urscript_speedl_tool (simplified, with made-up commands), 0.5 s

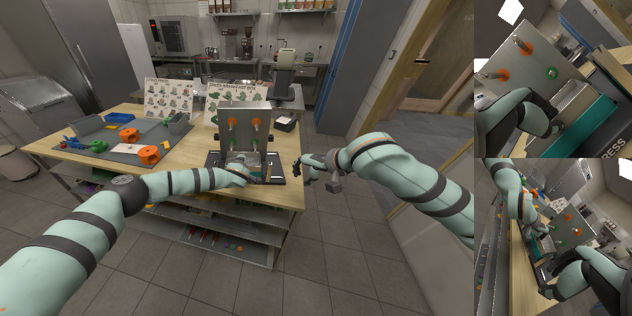R 194 349 333, -3 99 13, -47 -13 87, 24, tips 13 21 105, 18 57 105, 4 58 105. L 22 470 517, 5 89 45, -6 46 -89, 0, tips 13 -30 104, 18 -43 106, 4 -42 105. Base. Camera 549, 0 63 78, 100 1 0

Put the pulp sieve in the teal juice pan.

right: speedl(in_tool([0.000, 0.000, 0.000, 0.00, 0.00, 0.00]), a=5)
right: rq_move(177)
right: set_thumb([0.000, 0.000, 0.000])
right: set_index([0.000, 0.000, 0.000])
right: set_middle([0.000, 0.000, 0.000])
left: speedl(in_tool([0.000, 0.008, 0.013, 0.00, 0.00, 0.00]), a=5)
left: rq_move(255)
left: set_thumb([0.000, 0.000, 0.000])
left: set_index([0.001, 0.000, 0.002])
left: set_middle([0.000, 0.000, 0.000])
set_base([0.000, 0.000, 0.000])
